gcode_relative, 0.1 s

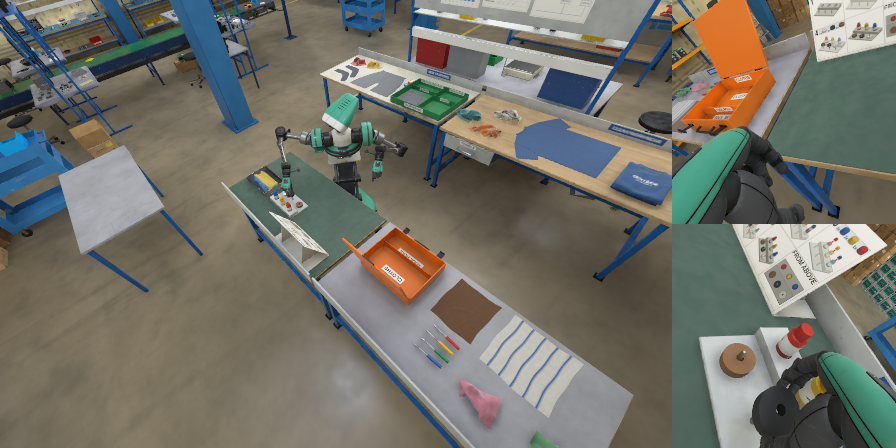R 404 -464 85, 1 0 -100, 99 -17 1, 49, tips 16 15 125, 23 79 126, 7 79 126, -10 43 56, -22 42 51. L 450 203 183, 6 -19 -98, -98 19 -9, 23, tips 15 -21 124, 15 -73 125, 6 -43 74, -10 -40 66, -21 -39 60. Base. Camera 2052 9 1656, -63 -6 -78, 5 99 -12

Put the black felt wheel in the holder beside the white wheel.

T1 G91 G1 X0.0 Y0.4 Z-1.8 A0.0 B0.0 C0.0 S34.1
T2 G91 G1 X0.0 Y0.0 Z0.0 A0.0 B0.0 C0.0 S22.4
